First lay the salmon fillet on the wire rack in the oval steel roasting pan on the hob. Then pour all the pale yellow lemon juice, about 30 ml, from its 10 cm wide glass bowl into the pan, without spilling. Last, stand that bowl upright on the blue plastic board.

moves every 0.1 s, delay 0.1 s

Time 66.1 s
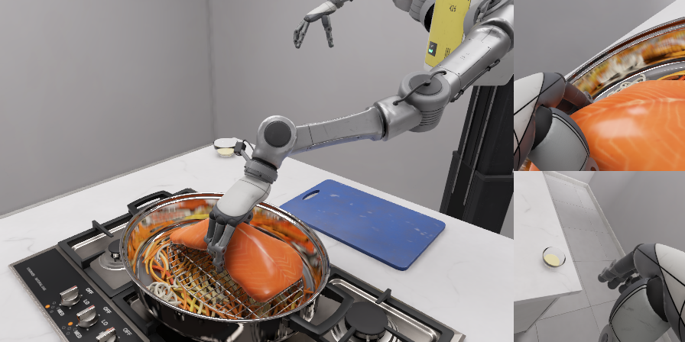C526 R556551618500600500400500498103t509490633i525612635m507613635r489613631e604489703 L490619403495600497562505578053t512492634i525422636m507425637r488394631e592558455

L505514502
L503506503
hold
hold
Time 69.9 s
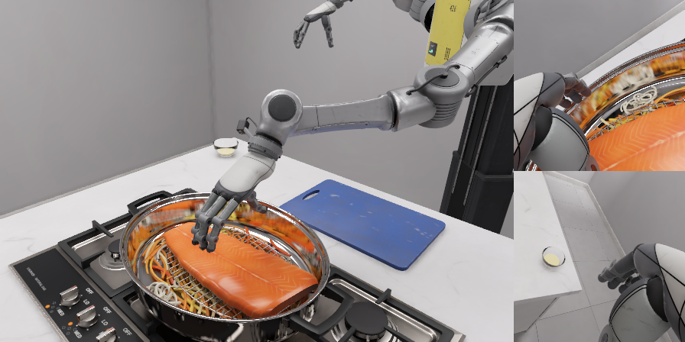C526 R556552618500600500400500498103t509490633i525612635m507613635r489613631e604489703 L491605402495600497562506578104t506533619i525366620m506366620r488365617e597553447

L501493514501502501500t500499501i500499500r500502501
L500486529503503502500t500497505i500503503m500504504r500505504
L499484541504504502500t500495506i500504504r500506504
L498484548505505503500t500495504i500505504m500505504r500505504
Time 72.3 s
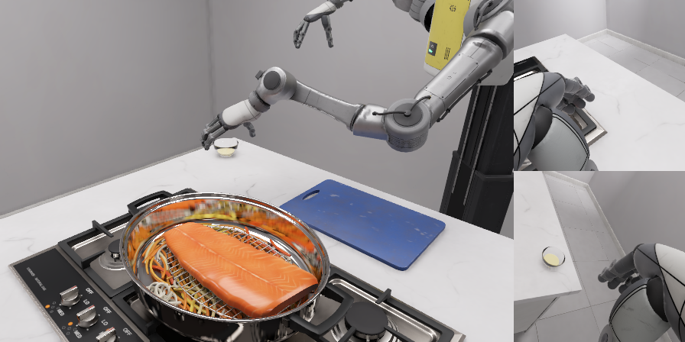C526 R556552619500600500400500498103t509490633i525612635m507613635r489613631e604489703 L482606525482587546591496542104t507524627i525373626m506373627r488373623e594578472

L497512550505505503500e492507529
L498514550505505503500
L498515549505505503500
L498515549505504502500
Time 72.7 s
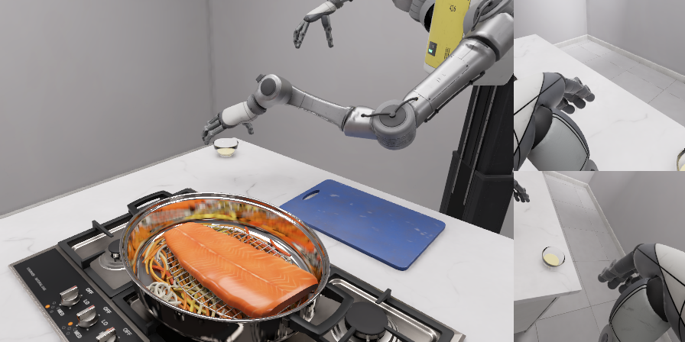C526 R556552619500600500400500498103t509490633i525612635m507613635r489613631e604489703 L480611547482582554594498534104t507524627i525373626m506373627r488373623e592582484

L497515549505504503500
L497514546505504503500
L498512537504503502500
L500508527503502502500e495497521
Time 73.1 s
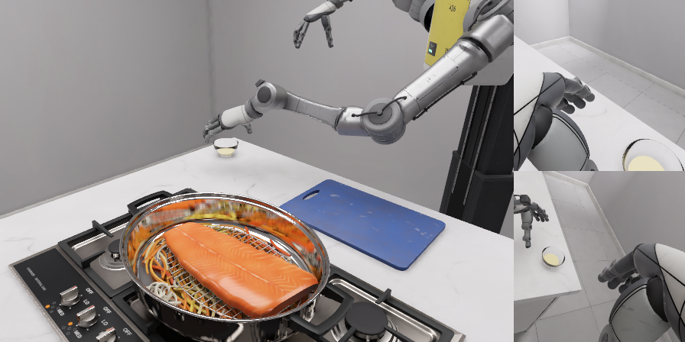C526 R555552619500600500400500498103t509490633i525612635m507613635r489613631e604489703 L478618568484578560596499528104t507524627i525373626m506373627r488373623e590585499

L501504513e497497511
L501500503e498498506
hold
hold
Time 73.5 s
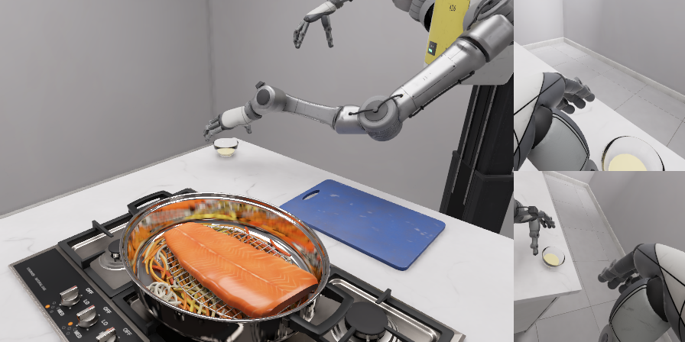C526 R556552619500600500400500498103t509490633i525612635m507613635r489613631e604489703 L478619574483577562596499527104t507524627i525373626m506373627r488373623e589584504

hold
hold
L502499498
L502499497
L501499497
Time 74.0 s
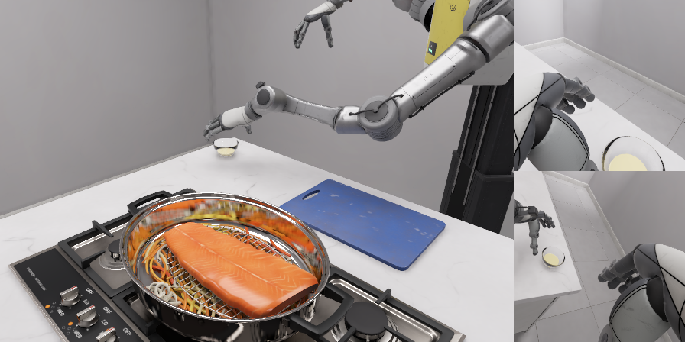C526 R555552619500600500400500498103t509490633i525612635m507613635r489613631e604489703 L478619574483577562596499527104t507524627i525373626m506373627r488373623e589584504

hold
hold
hold
L500507506500501500500t500498500i500504503m500504503r500503502
L498516513t501496501i500506504m500506504r500505503
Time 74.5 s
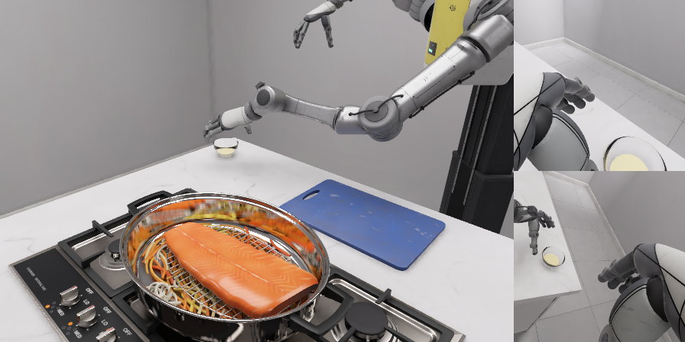C526 R555552619500600500400500498103t509490633i525612635m507613635r489613631e604489703 L478620573483577562596499527104t507524627i525373626m506373627r488373623e589584504

L496523520500500501500i500505503m500505503
L496527523t500497501i500504501m500502500
L496526521t500491503i500506502m500503500
L497521517t500499500i500499500m501500500
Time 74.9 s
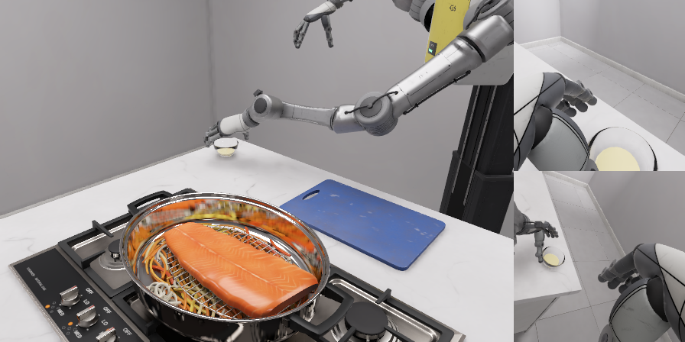C526 R556552619500600500400500498103t509490633i525612635m507613635r489613631e604489703 L476627580484576562597500526104t508520627i524379630m506378630r488378625e588584515

L498516513t499498501i500501501m500501501
L499510508t500504499i500497499m500499500
L501504503t500502499
L502500500
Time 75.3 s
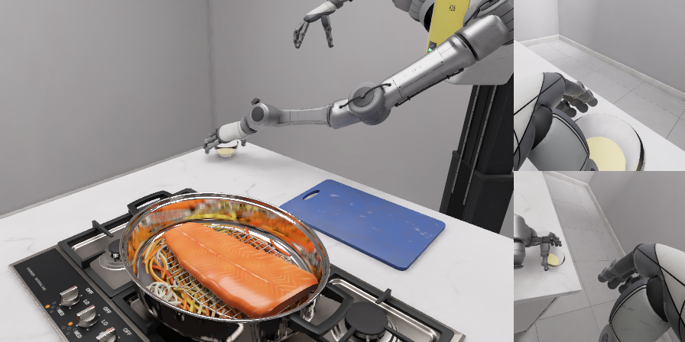C526 R555552619500600500400500498103t509490633i525612635m507613635r489613631e604489703 L474637587484576562597500526104t508517629i524380631m507379630r488378626e587580527

hold
hold
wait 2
L503498499
hold
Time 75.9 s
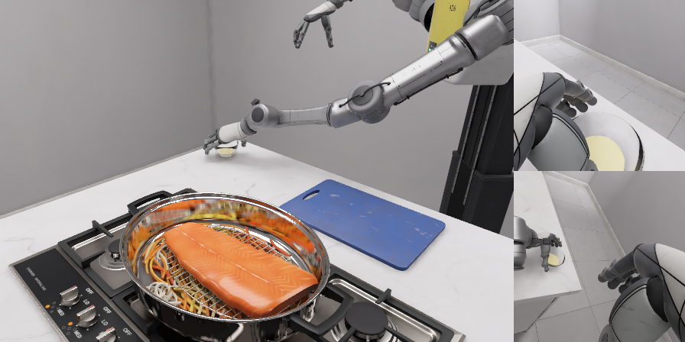C526 R556552619500600500400500498103t509490633i525612635m507613635r489613631e604489703 L474638588483576562596500526104t508519628i525379630m507379630r488378626e587580528

L503498498
hold
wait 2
Lt500497502i500504502m500503502r500502502
Lt501494504i500507504m500507504r500505504
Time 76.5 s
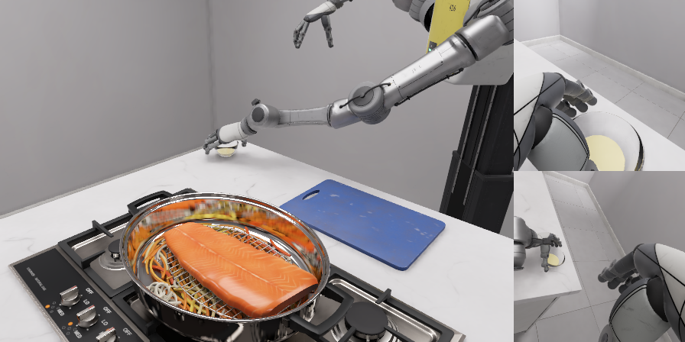C526 R555552619500600500400500498103t509490633i525612635m507613635r489613631e604489703 L474637588483576562596500526104t508519628i525379630m507379630r488378626e587580528

Lt501490505i500510505m500510505r500508505
Lt501489504i500511504m500511503r500510504
Lt501490502i500511502m500511501r500511502
Lt501494501i500509500m500510500r500511501
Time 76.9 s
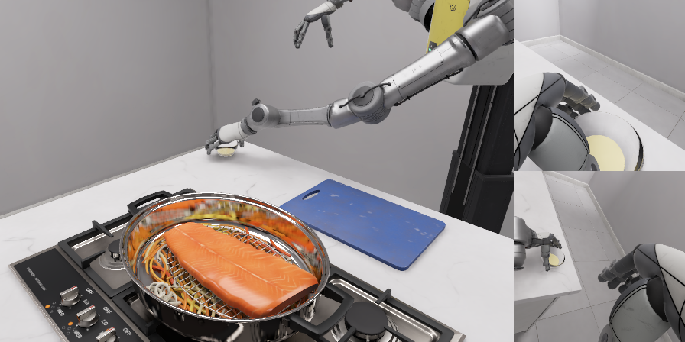C526 R555552619500600500400500498103t509490633i525612635m507613635r489613631e604489703 L474637588483576562596500526104t509510633i524389635m507389635r488386631e587580528

Li500508500m500510500r500511500
Lt499510497m500506500r500505500
Lt499509498i500502500m500501500r500505500
Lt499501500i500504501m500500501r500505500
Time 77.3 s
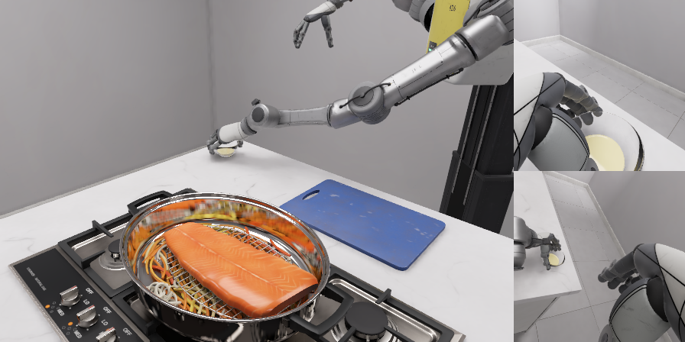C526 R555552619500600500400500498103t509490633i525612635m507613635r489613631e604489703 L474638588483577562596500526090t509506633i524399635m506401635r489399631e587580528

Lt500490503i500507501m500502501r500506500
Lt500485503i500509501m500504500
Lt499488502
Lt500485503i500512499m500506499r500503500
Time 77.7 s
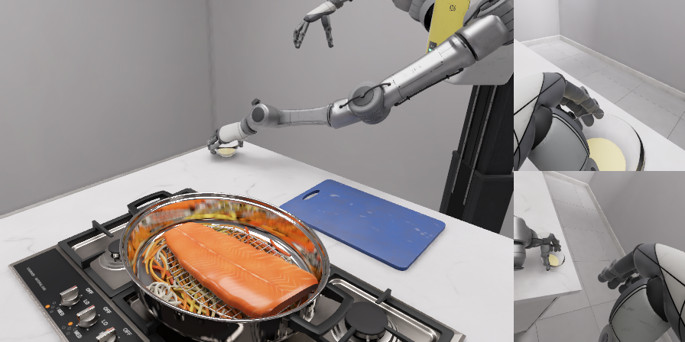C526 R555552619500600500400500498103t509490633i525612635m507613635r489613631e604489703 L474637588483576562596500526090t509508633i525402636m506402636r489404631e587580528

Lt499486503i499513499m500507499r500505500
Lt499486503i499512500m500506500
Lt500484503
Lt500484503i499510500
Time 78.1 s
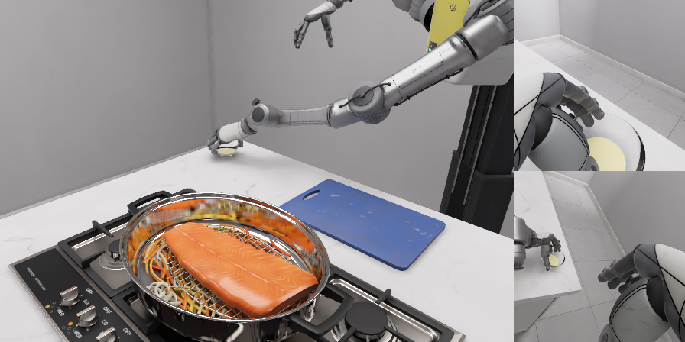C526 R555552619500600500400500498103t509490633i525612635m507613635r489613631e604489703 L474637588483577562596500526088t509508633i525404635m507404635r489409631e587580528

Lt500484503m500505500
L502494499t500484503
L502486498t500484503
L503476495t500484503
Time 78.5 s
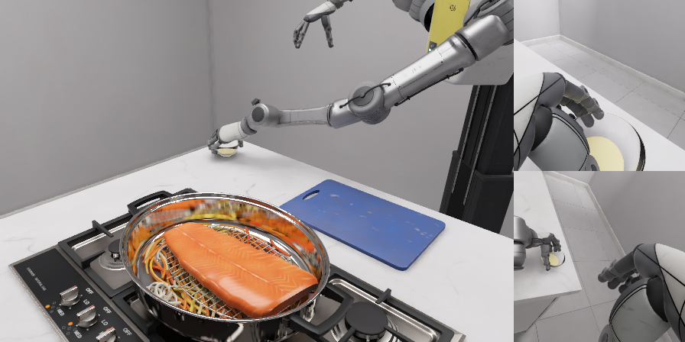C526 R555552619500600500400500498103t509490633i525612635m507613635r489613631e604489703 L474637588483577562596500526088t509508634i525403635m507404635r489409631e587580527

L504466490t499485503r500502500
L503465486t499485503e495498474
L503469485t499484503
L502479489t500484503
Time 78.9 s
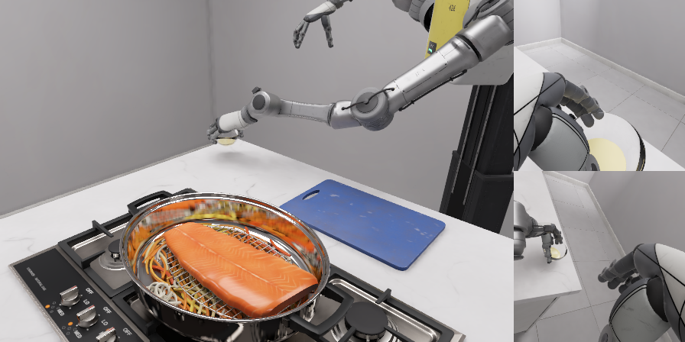C526 R556552619500600500400500498103t509490633i525612635m507613635r489613631e604489703 L475625584483577562596500527089t509509633i525403635m507403636r488410631e587582517

L502490495t500484503
Lt499484503
Lt499485503
Lt499485503
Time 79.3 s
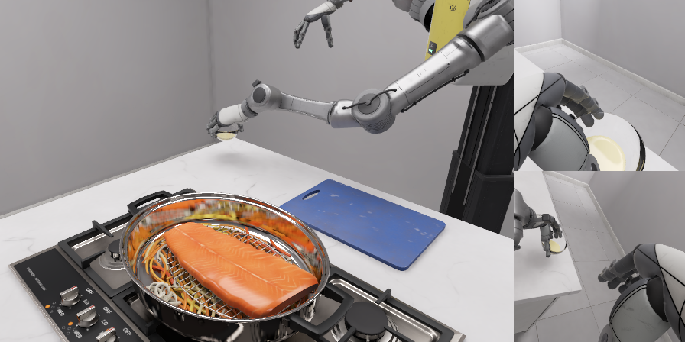C526 R555552619500600500400500498103t509490633i525612635m507613635r489613631e604489703 L475620582483577562596500526089t509508634i525403635m507403636r488410631e586582513

Lt499484503
Lt499484503
L501499498t499484503
L500499498t499485503
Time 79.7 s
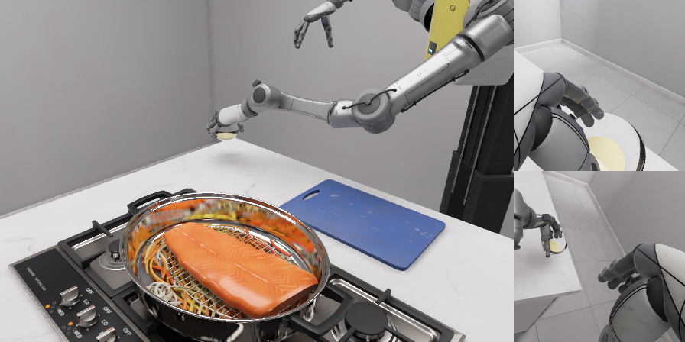C526 R556552619500600500400500498103t509490633i525612635m507613635r489613631e604489703 L475620582483576562597500526089t509509633i525403635m507403636r488410631e586582513

Lt499485503
Lt499485503
Lt499485503
L502498497t499485503i499511501
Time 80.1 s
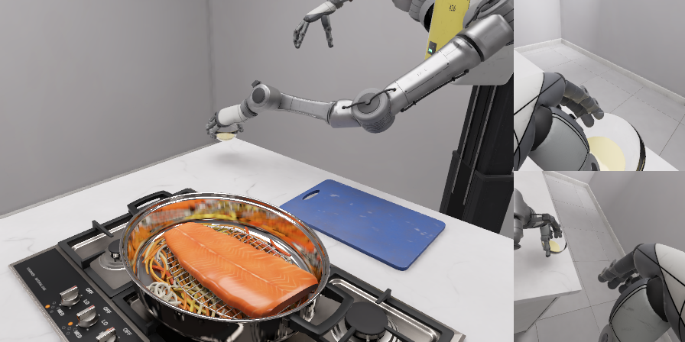C526 R555552619500600500400500498103t509490633i525612635m507613635r489613631e604489703 L475620581483577562597500526090t509509633i525403635m507404636r488410631e586581513

L504496490t499485503
L505493480500499500500t499485503
L506491470500498500500t499485503
L506489464500497500500t499485503
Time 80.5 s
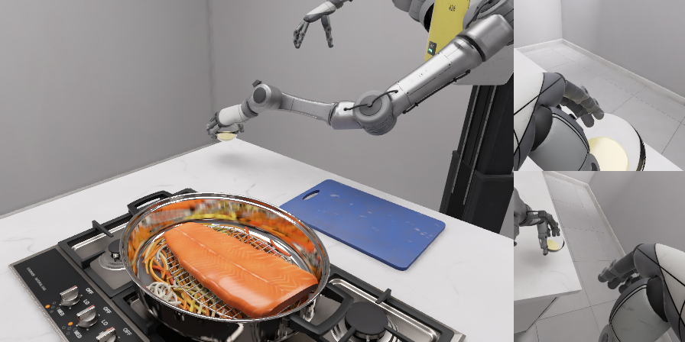C526 R555552619500600500400500498103t509490633i525612635m507613635r489613631e604489703 L475619578483577562596500527090t509509633i525403635m506404636r488410631e587583509

L508488456500497500500t499485503
L509486451500497500500t499485503e508501461
L509485447500497500500t499485503
L509484447500497500500t499485503
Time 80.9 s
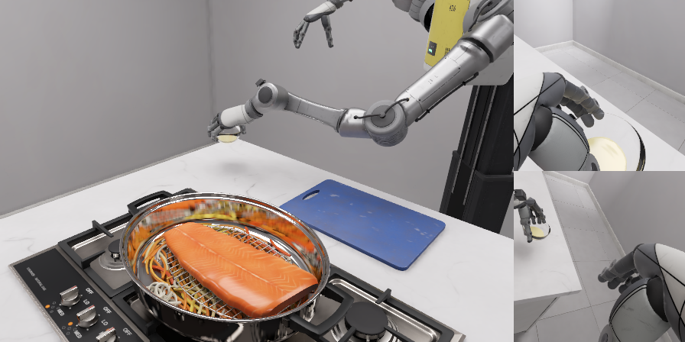C526 R555552619500600500400500498103t509490633i525612635m507613635r489613631e604489703 L478614560479577561595501532090t509509633i525403635m506404636r488410631e591585495

L509484446501496499500t499485503
L509485446501496499500t499485503
L509484446500497500500t499485503r501502500e511492463
L509484447500497500500t499485503e511489463
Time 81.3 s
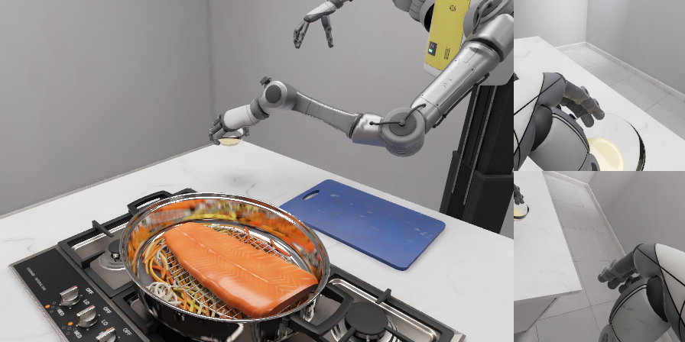C526 R556552619500600500400500498103t509490633i525612635m507613635r489613631e604489703 L481608537476576560593500537089t509509633i525404636m506404636r488410631e597585479

L509485447500497500500t499485503
L510486447500497500500t499485503i498509500
L509485446499496500500t499486503
L509487446499496499500t499486503
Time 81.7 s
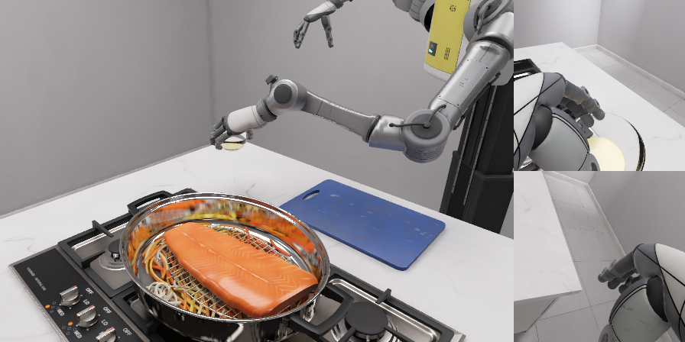C526 R555552619500600500400500498103t509490633i525612635m507613635r489613631e604489703 L484603517473576559591500541089t509509633i525404636m506404636r489410632e604581463

L509488447499496499500t499486503
L509490446498496499500t499485503e512483473
L509491447498496499500t499485503r501501500
L510492447498496498500t499485503
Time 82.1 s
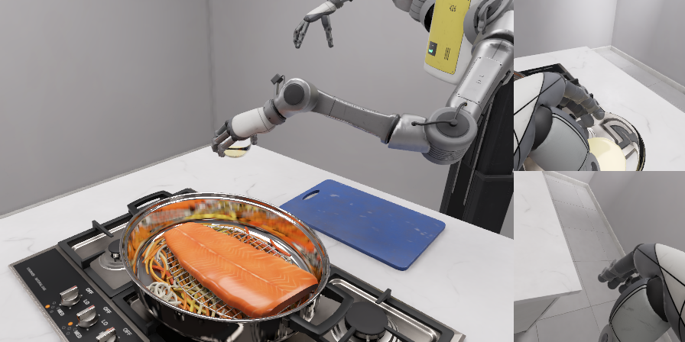C526 R555552619500600500400500498103t509490633i525612635m507613635r489613631e604489703 L488598490470578555588500547090t509510633i525404636m506404636r489410632e610576450

L510495446497496498500t499486503i498510500
L509495446496497498500t499486503
L509498446495497497500t499486503
L509498446494497496500t499485503m501504500
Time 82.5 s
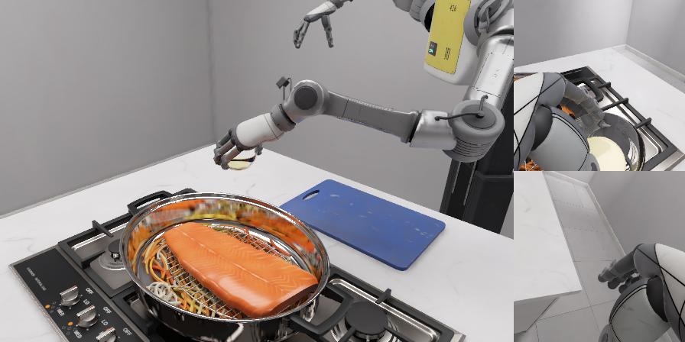C526 R556552618500600500400500498103t509490633i525612635m507613635r489613631e604489703 L491596467470581551586500552090t509510633i525404635m506404636r489410632e616569441

L509499447492498496500t499485503e503479486
L509499448491500495500t499485503
L509500448489502494500t499486503m500505500
L508501449487503493500t499486503
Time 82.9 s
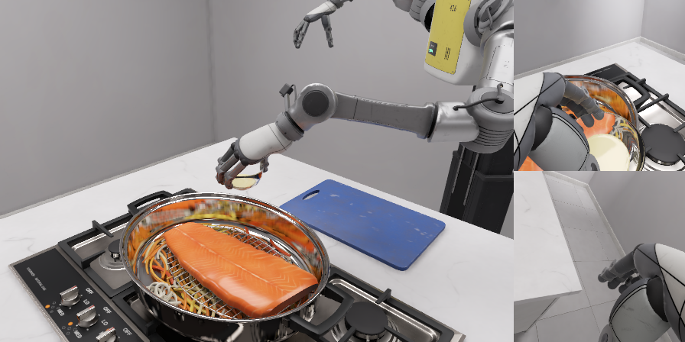C526 R555552618500600500400500498103t509490633i525612635m507613635r489613631e604489703 L494596446473586542584500554089t509509633i525404635m507404636r489410632e619561434

L507502450485505492500t499486503
L507502452484506491500t499485503
L507502458484506491500t499485503
L506502464483505491500t499485503
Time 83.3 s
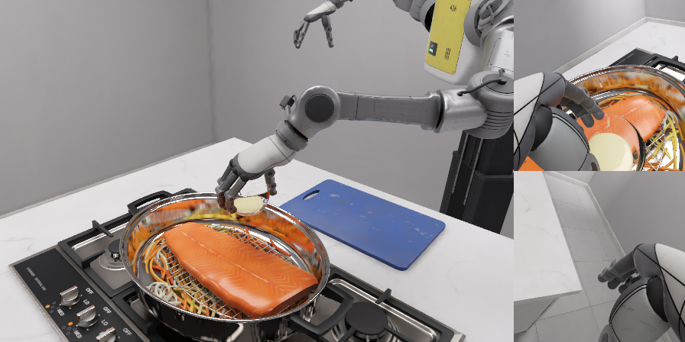C526 R556552618500600500400500498103t509490633i525612635m507613635r489613631e604489703 L497598423485595526588501548090t509510633i525404635m506404636r489410632e615552432

L504503477483503491500t499486503
L501503490482502492500t499486503
L499502501482501492500t499486503
L498501507483500492500t500485503
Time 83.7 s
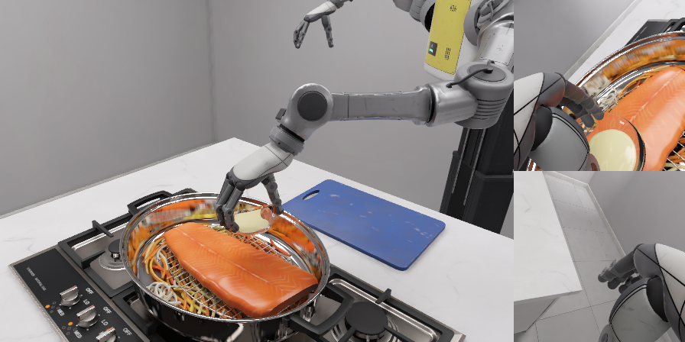C526 R555552618500600500400500498103t509490633i525612635m507613635r489613631e604489703 L499601407501600500591499542090t509510633i525404635m506404636r489410632e610549435

L499501507489500495500t500485503
L500499504t500485503
L501498502499500500500t500486503
Lt499486503
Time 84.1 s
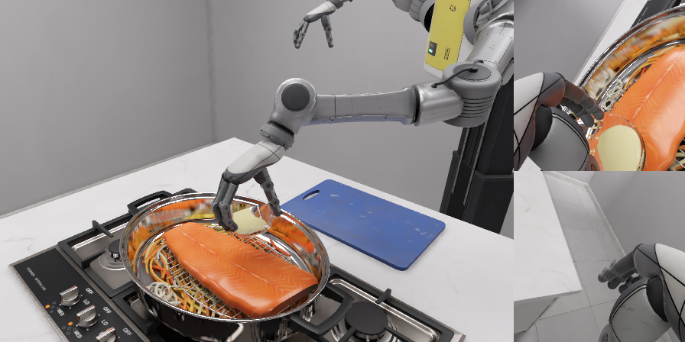C526 R555552619500600500400500498103t509490633i525612635m507613635r489613631e604489703 L498602408508598484591499542089t509509633i525404635m506404636r489410632e607549437

Lt500486503
Lt500486503
Lt500485503
Lt500485503
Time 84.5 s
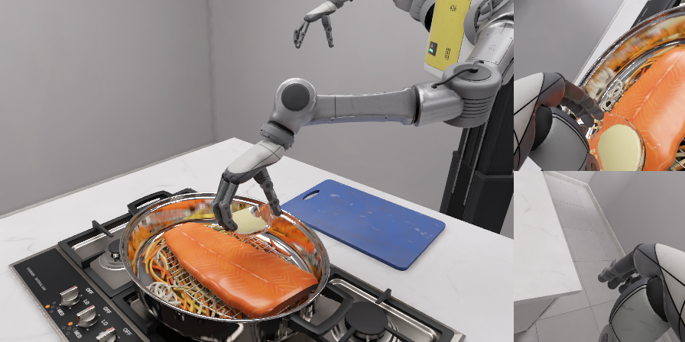C526 R556552618500600500400500498103t509490633i525612635m507613635r489613631e604489703 L498602408508598484591499542089t509510633i525404635m506404636r489410632e606549437

Lt500486503
Lt500486503
Lt500486503r500502499
Lt500486503
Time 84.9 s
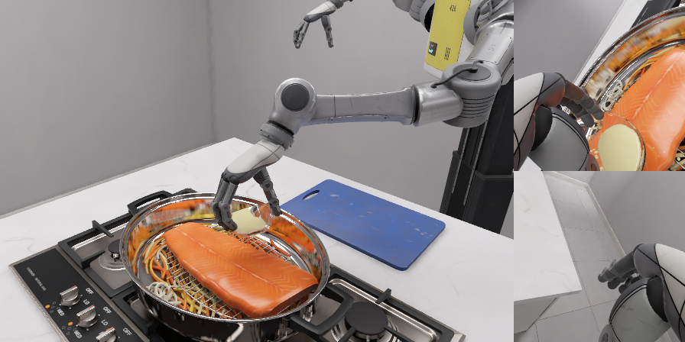C526 R555552618500600500400500498103t509490633i525612635m507613635r489613631e604489703 L498602408508598484591499542089t509509633i525404635m506404636r489410632e606549437

Lt500486503
Lt500485503m501504500
Lt500485503
Lt500486503
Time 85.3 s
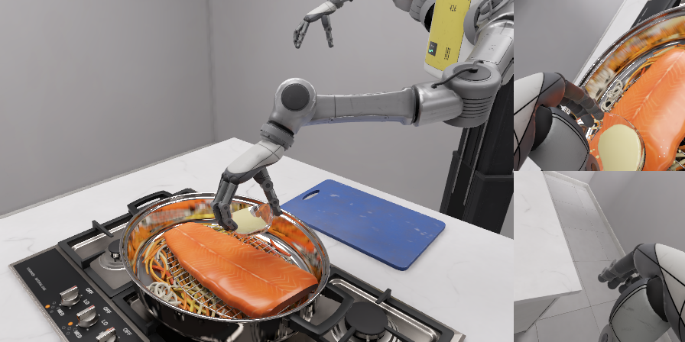C526 R555552618500600500400500498103t509490633i525612635m507613635r489613631e604489703 L498602408508598484591499542089t509509633i525404635m506404636r489410631e606549437

Lt500486503
Lt500486503
Lt500486503
Lt500486503
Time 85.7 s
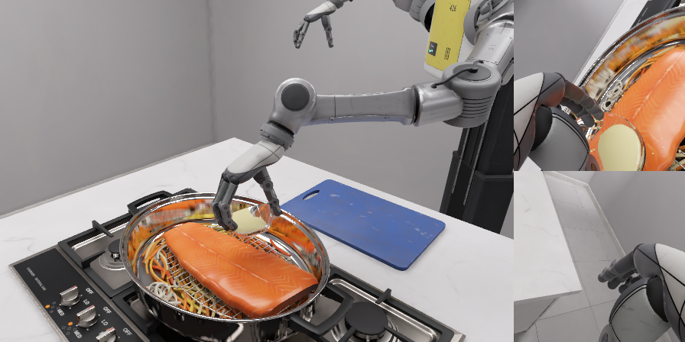C526 R555552618500600500400500498103t509490633i525612635m507613635r489613631e604489703 L498602408508598484591499542089t509509633i525404635m507404636r489410631e606549437

Lt500486503
Lt500486503
Lt500485503
Lt500485503
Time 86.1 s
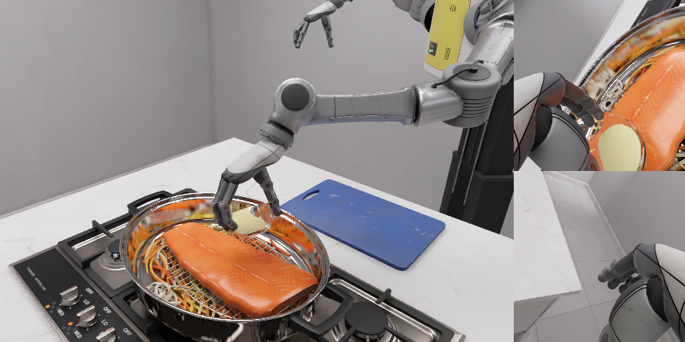C526 R555552618500600500400500498103t509490633i525612635m507613635r489613631e604489703 L498602408508598484591499542089t509509633i525404635m507404636r489410631e606549437

Lt500486503
Lt500486503
Lt500486503
Lt500486503
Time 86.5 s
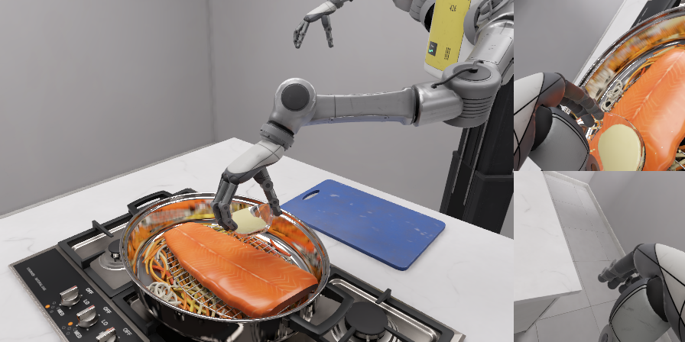C526 R555552618500600500400500498103t509490633i525612635m507613635r489613631e604489703 L498602408508598484591499542089t509509633i525404635m507404636r489410631e606549437

Lt500486503
Lt500486503
Lt500486503
Lt500486503
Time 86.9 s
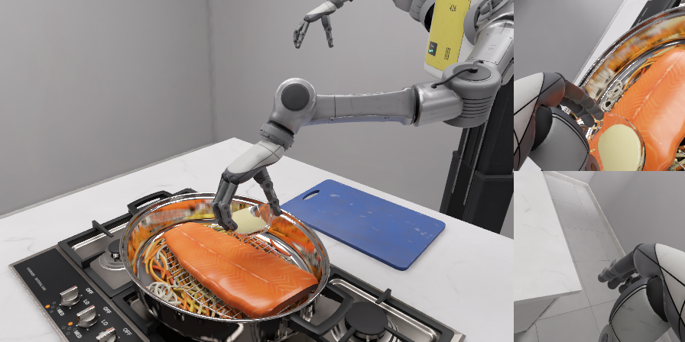C526 R555552618500600500400500498103t509490633i525612635m507613635r489613631e604489703 L498602408508598484591499542089t509509633i525404635m507404636r489410631e606549437

Lt500485503
Lt500485503
Lt500486503
L501499503497500499500t500486503m500505500
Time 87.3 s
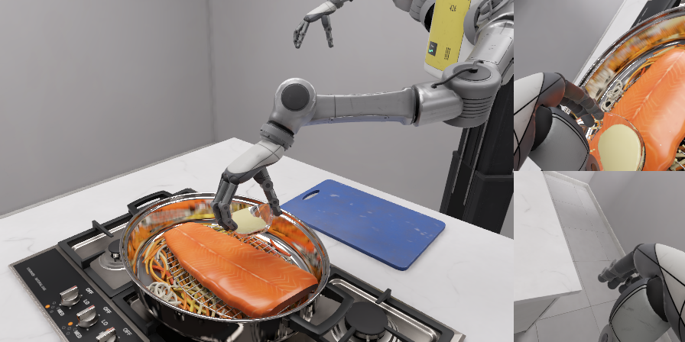C526 R555552618500600500400500498103t509490633i525612635m507613635r489613631e604489703 L498602408508598484591499542089t509509633i525404635m507404636r489410631e606549437

L500501505490500496500t500486503
L498501508484500493500t500486503
L497500510482500492500t500485503i499510500
L498498509485500493500t500485503
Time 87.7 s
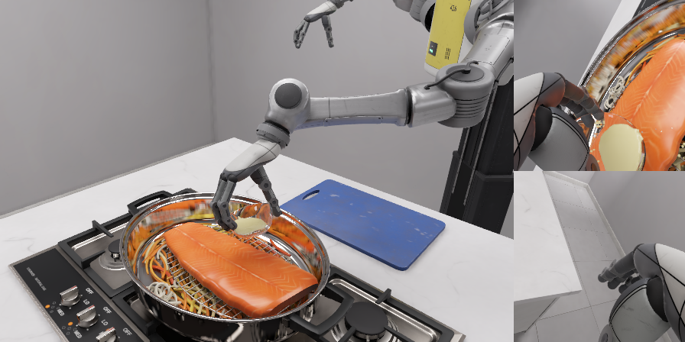C526 R556552618500600500400500498103t509490633i525612635m507613635r489613631e604489703 L498603409514595471591500542089t509509633i525404635m507404636r489410631e604550440

L500498505t500485503
L501497502498500499500t500486503
Lt500486503
Lt500486503
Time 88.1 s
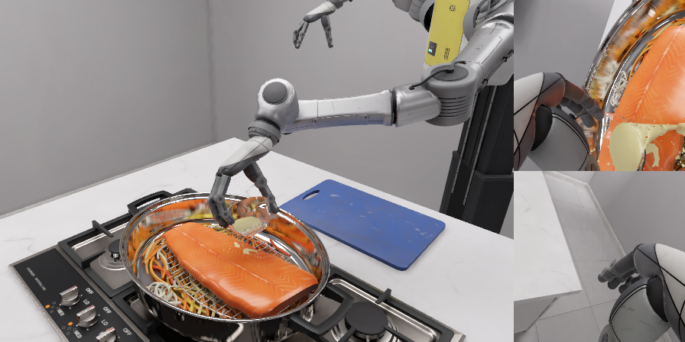C526 R555552619500600500400500498103t509490633i525612635m507613635r489613631e604489703 L497602411519589459591500542089t509509633i525404635m507404636r489410631e600551443

Lt500486503
Lt500485503
L501499503t500485503
L502499504t500485503
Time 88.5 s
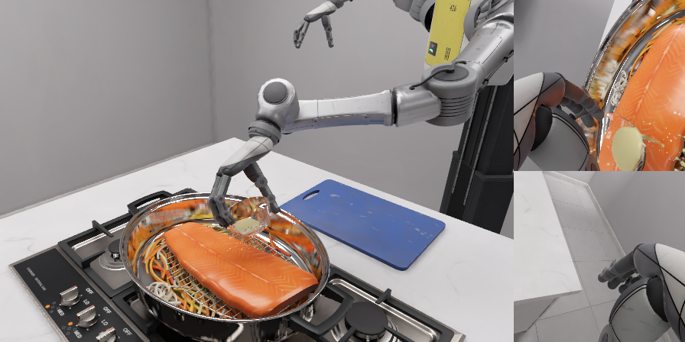C526 R556552618500600500400500498103t509490633i525612635m507613635r489613631e604489703 L497602411519589459591500542089t509509633i525404635m507404636r489410631e600551443

Lt500486503
L502498501t500486503r500502500
Lt500486503
Lt500485503
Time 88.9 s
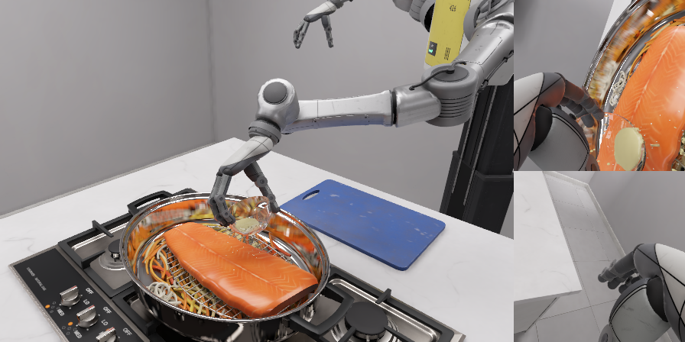C526 R556552618500600500400500498103t509490633i525612635m507613635r489613631e604489703 L497603411519589459591500542089t509509633i525404635m507404636r489410631e600551443

Lt500485503
Lt500485503
Lt500486503
Lt500486503
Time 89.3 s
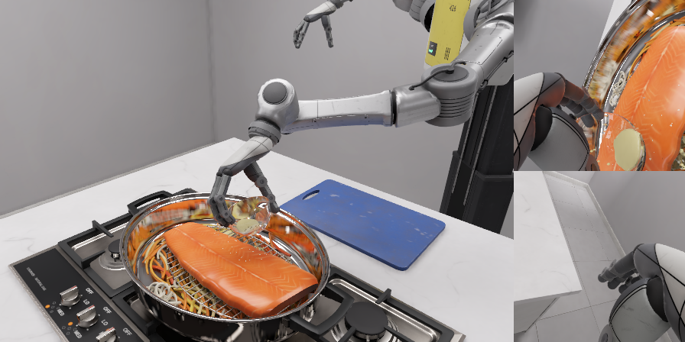C526 R555552618500600500400500498103t509490633i525612635m507613635r489613631e604489703 L497603411519589459591499542089t509509633i525404635m507404636r488410631e600551443

Lt500486503
Lt500485503r501501500
Lt500485503
Lt500485503
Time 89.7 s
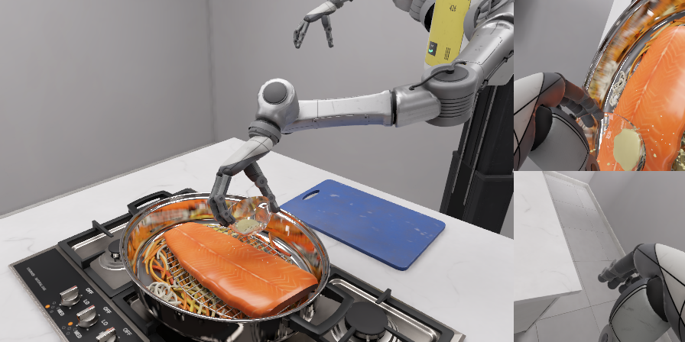C526 R556552618500600500400500498103t509490633i525612635m507613635r489613631e604489703 L497603411519589459591499542089t509509633i525404635m507404636r488410631e600551443

Lt500486503
Lt500486503
Lt500486503
Lt500486503
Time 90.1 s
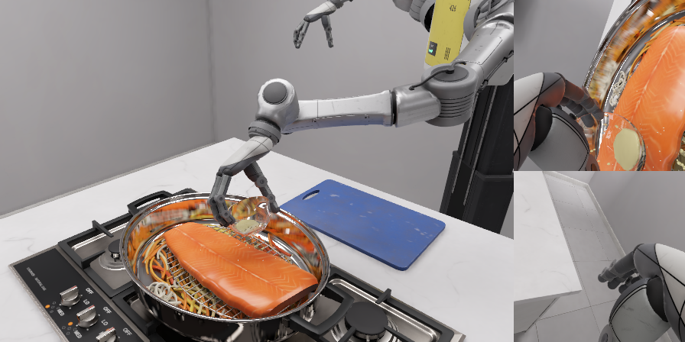C526 R555552618500600500400500498103t509490633i525612635m507613635r489613631e604489703 L497603411519589459591499542089t509509633i525404635m507404636r489410631e600551443

Lt500486503
Lt500485503
Lt500485503
Lt500486503
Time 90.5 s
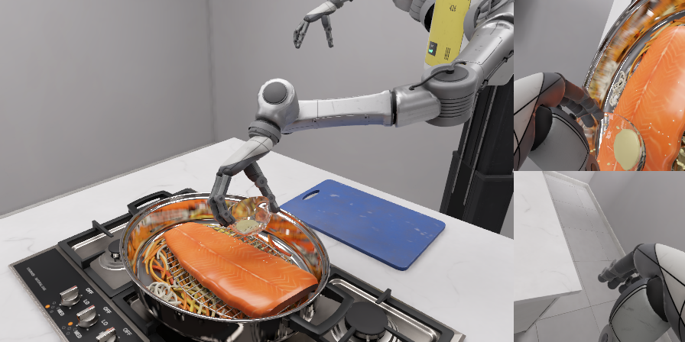C526 R555552618500600500400500498103t509490633i525612635m507613635r489613631e604489703 L497603411519589459591499542089t509509633i525404635m507404636r489410631e600551443

Lt500486503
Lt500486503
Lt501486503
Lt501485503
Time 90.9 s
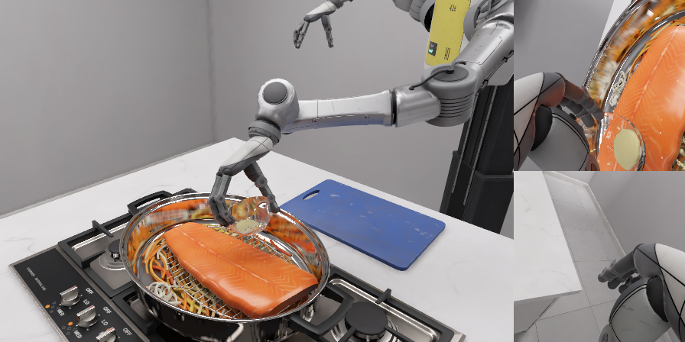C526 R555552618500600500400500498103t509490633i525612635m507613635r489613631e604489703 L497603411519589459591499542089t509509633i525404635m507404636r489410631e600551443

Lt501485503
Lt501486503
Lt501486503r500502500
Lt501486503
